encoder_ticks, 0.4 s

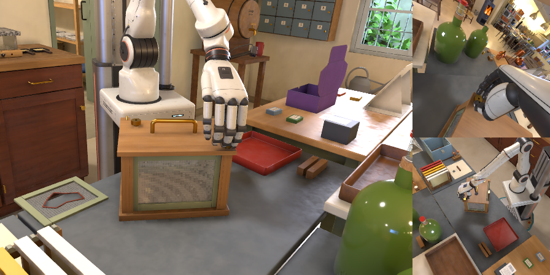R joints -9 5 123 -45 26 50, 604 52 950, -1 1 -100, 96 -27 -1, 16, tips 24 51 174, 30 91 178, 5 87 177, -18 85 172, -39 88 155. Torso joints 496. Base. Camera 1278 -425 1282, -79 48 -38, 49 87 8
1949,2101,3453,1535,2340,2619,16,24,51,174,30,91,178,5,87,177,-18,85,172,-39,88,155,496,0,0,2048

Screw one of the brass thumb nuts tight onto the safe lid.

1851,2186,3351,1340,2703,2989,0,24,64,170,29,77,174,6,83,176,-18,84,172,-39,87,155,495,0,0,2048
